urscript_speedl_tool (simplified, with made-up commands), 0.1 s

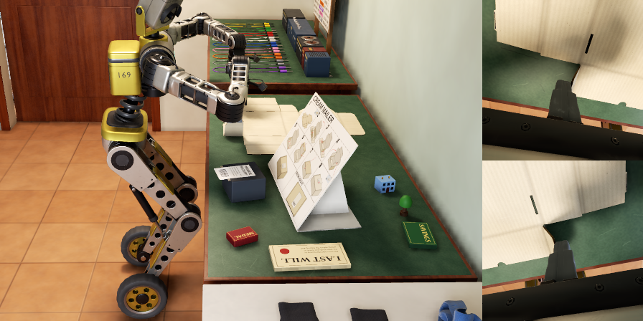R 14 827 2021, 0 100 -1, 5 -1 -100, 0. L -1 830 2344, 0 100 1, 5 1 -100, 0. Base. Camera 915, 1 44 90, 100 -3 0

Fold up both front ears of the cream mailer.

right: speedl(in_tool([-0.003, -0.144, 0.009, 0.21, 0.02, -0.01]), a=5)
right: rq_move(255)
left: speedl(in_tool([-0.002, 0.139, 0.009, -0.14, 0.03, 0.01]), a=5)
left: rq_move(255)
set_base([0.000, 0.000, 0.00])
